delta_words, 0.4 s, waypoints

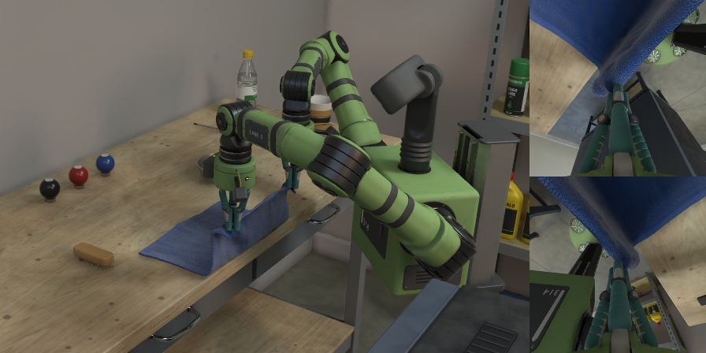R 94 768 1734, 0 100 -1, -81 1 59, 4. L -35 768 1516, -1 100 1, 80 0 60, 5. Camera 894, 2 40 92, 100 -4 0

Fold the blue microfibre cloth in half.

R left 81 down 32 away 53 tipaway 1 close 4 L left 80 down 31 away 50 tipnear 1 tipright 1 close 5
